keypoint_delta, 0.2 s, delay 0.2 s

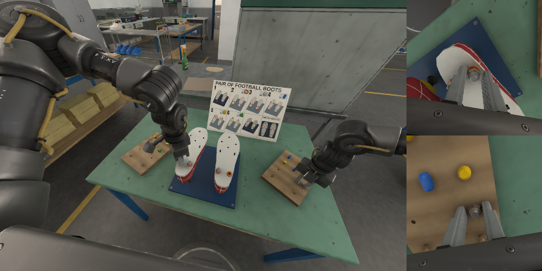R 428 564 271, 0 100 0, 65 0 -76, 25. L -89 425 299, 0 100 0, -46 0 89, 24. Base. Camera 595, 0 71 71, 100 0 0

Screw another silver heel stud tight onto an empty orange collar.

R500500500 L499500499512499480490500523 B500500500
